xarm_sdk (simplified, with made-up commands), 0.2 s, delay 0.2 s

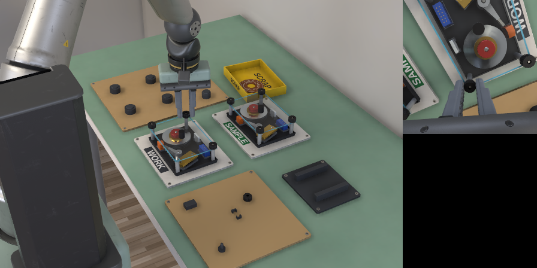R 268 -395 860, 0 0 -100, 36 93 0, 17. Base. Camera -770 95 1657, 71 -36 -60, -46 -89 -2
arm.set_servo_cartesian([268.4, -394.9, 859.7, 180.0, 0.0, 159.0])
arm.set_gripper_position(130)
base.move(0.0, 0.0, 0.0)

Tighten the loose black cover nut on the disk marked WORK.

arm.set_servo_cartesian([267.7, -394.1, 859.7, 179.9, -0.1, 103.9])
arm.set_gripper_position(91)
